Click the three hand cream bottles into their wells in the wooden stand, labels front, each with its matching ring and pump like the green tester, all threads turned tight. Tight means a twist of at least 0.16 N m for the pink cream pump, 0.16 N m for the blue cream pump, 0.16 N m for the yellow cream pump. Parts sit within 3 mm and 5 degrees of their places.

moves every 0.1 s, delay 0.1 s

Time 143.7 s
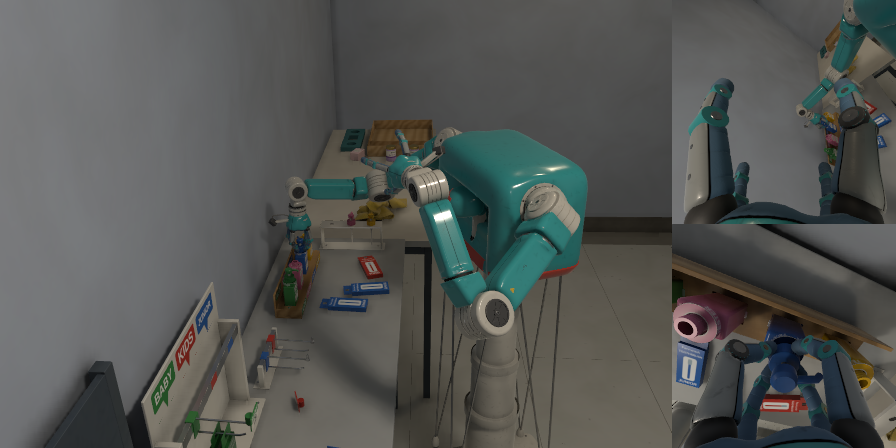C526 R457755736501600500558500581026t500481622i520500622m500520622r481500622e527708753 L528637614472508596594522525126t500573623i573500623m500427623r427500623e569690528

R501500501500499500500t500497500i502500500m500502500r498500500
R501499501t500497500i503500500m500503500r497500500
R501498500t500493500i507500500m500508500r492500500
R501497500500496500500t500485500i514500501m500514501r484500500
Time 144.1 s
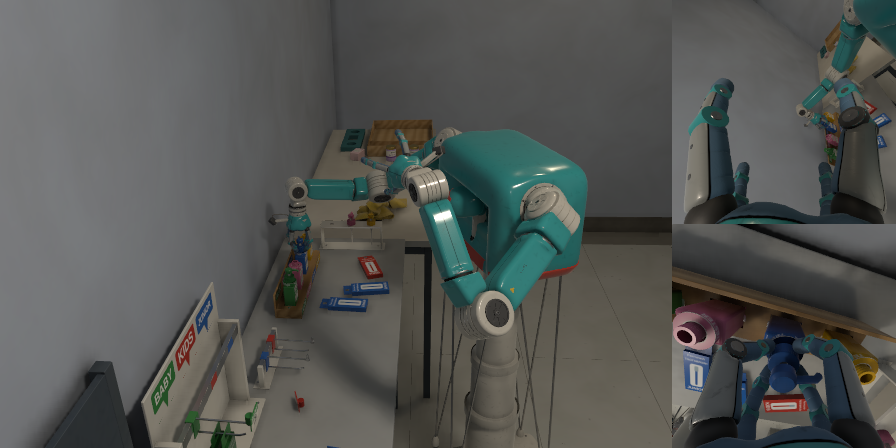C526 R457755737501600500558500582032t500477623i523500622m500522622r478500623e527708753 L528637614472508596594522525126t500573623i573500623m500427623r427500623e569690528

R501497500500489500500t500487500r486500500
R500497500500477501500t500492500e499494507
R500498500500462501500m500505500r496500500
R501499500500451500500
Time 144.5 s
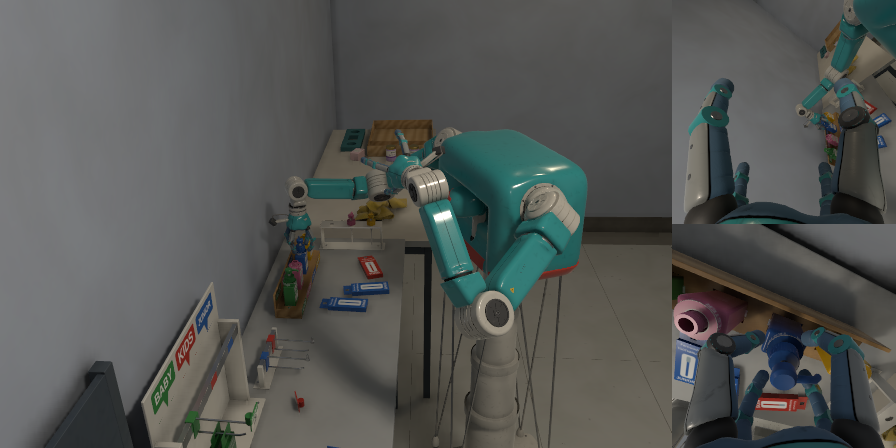C526 R457755737500600500536500593057t500464623i535500623m500535623r464500623e527706755 L528637614472508596594522525126t500573623i573500623m500427623r427500623e569691528

R501498500500448500500
R501498500500447501500
R500498500500447501500
R500499500501447500500
